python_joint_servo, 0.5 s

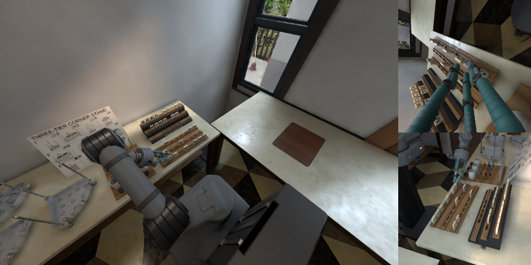R joints -75 68 59 101 -80 61 -12, 465 -13 76, -3 -72 -70, -86 38 -35, 26. Torso joints 773. Base. Camera -2 118 823, 49 -42 -76, -65 -76 0
arm.servo_j([-1.313, 1.185, 1.031, 1.763, -1.400, 1.066, -0.212])
arm.gripper.move(0.026)
torso.move(0.773)
base.move(0.000, 0.000, 0.000)

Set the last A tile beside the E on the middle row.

arm.servo_j([-1.307, 1.211, 1.079, 1.754, -1.445, 1.036, -0.163])
